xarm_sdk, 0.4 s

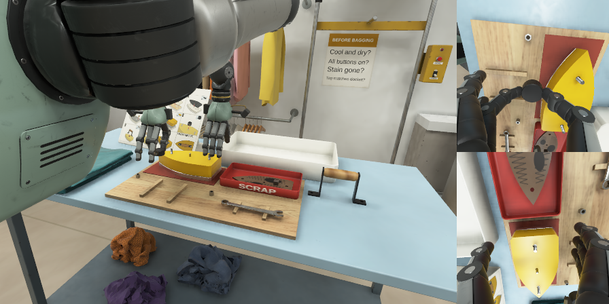R 622 -131 128, -1 0 -100, -100 2 1, 126, tips 0 -73 145, 23 71 147, 0 71 147, -23 71 147. L 531 44 121, 0 -3 -100, 100 -1 0, 26, tips 0 22 144, 23 -78 145, 0 -22 146, -23 -80 145. Base. Camera -168 -405 417, 89 28 -35, 31 -95 3
right.set_servo_cartesian([621.9, -130.6, 127.7, 179.6, -0.1, -91.1])
right.set_gripper_position(850)
right.move_thumb(0.0, -72.6, 144.7)
right.move_index(23.0, 70.9, 146.6)
right.move_middle(0.0, 71.2, 146.9)
right.move_ring(-23.0, 71.1, 146.6)
left.set_servo_cartesian([530.9, 44.1, 120.9, 179.8, 1.5, 89.4])
left.set_gripper_position(178)
left.move_thumb(0.0, 22.0, 144.0)
left.move_index(23.0, -77.9, 144.8)
left.move_middle(0.0, -22.2, 145.7)
left.move_ring(-23.0, -79.8, 144.6)
base.move(0.0, 0.0, 0.0)

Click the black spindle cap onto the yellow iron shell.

right.set_servo_cartesian([622.9, -218.7, 130.4, 179.4, -0.2, -91.1])
right.move_thumb(0.0, -72.8, 144.7)
right.move_index(23.0, 71.0, 146.6)
right.move_middle(0.0, 71.1, 147.0)
right.move_ring(-23.0, 70.2, 146.7)
left.set_servo_cartesian([603.5, -7.1, 119.8, 178.9, 2.1, 89.4])
left.set_gripper_position(81)
left.move_thumb(0.0, -7.4, 130.0)
left.move_index(23.0, -77.5, 145.0)
left.move_middle(0.0, 21.9, 120.0)
left.move_ring(-23.0, -79.4, 144.8)
base.move(-0.1, 0.3, 0.0)
